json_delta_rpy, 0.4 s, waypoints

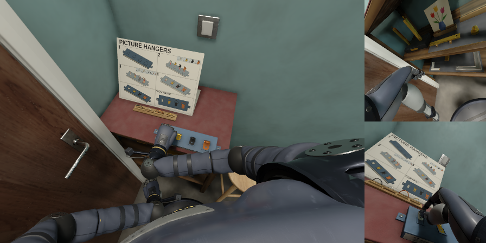R 480 -90 898, 57 -31 -76, 54 -56 63, 0, tips 15 43 124, 17 54 125, 6 45 63, -10 43 56, -22 42 51. L 291 45 641, 0 0 -100, -100 0 0, 96, tips 15 12 123, 21 -106 124, 4 -106 125, -13 -107 122, -28 -104 102. Base. Head -21 57. Camera 114 -25 1535, 50 -20 -84, -37 -93 0

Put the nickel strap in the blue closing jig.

{"right": {"position": {"x": -7.8, "y": 5.9, "z": -1.0}, "rotation": {"roll": 1.7, "pitch": 2.2, "yaw": 0.0}, "thumb": {"thumb_x": 3.0, "thumb_y": 10.0, "thumb_z": -3.0}, "index": {"index_x": 1.8, "index_y": -10.9, "index_z": -4.1}, "middle": {"middle_x": 0.0, "middle_y": 0.1, "middle_z": 0.5}, "ring": {"ring_x": 0.2, "ring_y": -0.5, "ring_z": 0.1}, "little": {"little_x": 0.5, "little_y": -0.4, "little_z": 0.6}}, "left": {"position": {"x": 0.0, "y": -0.2, "z": 0.0}}, "base": {"forward": 0.1, "left": 0.0, "turn_left": 0.0}, "head": {"pan": 0.1, "tilt": -0.1}}
